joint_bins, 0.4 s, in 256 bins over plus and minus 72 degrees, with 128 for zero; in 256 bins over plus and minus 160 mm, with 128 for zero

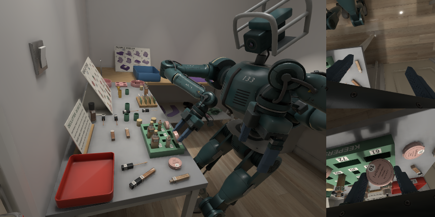R joints 91 8 -102 121 53 -94 116, 378 25 882, 57 0 -82, 0 100 0, 56. L joints 122 81 -95 127 111 -108 29, 310 330 1037, 0 0 -100, 34 94 0, 110. Torso joints 335. Base. Camera 669 584 1305, -31 -85 -43, -95 29 11

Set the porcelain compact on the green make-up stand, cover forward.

128 128 126 127 127 130 129 106 128 128 128 128 128 128 128 255 128 128 128 128
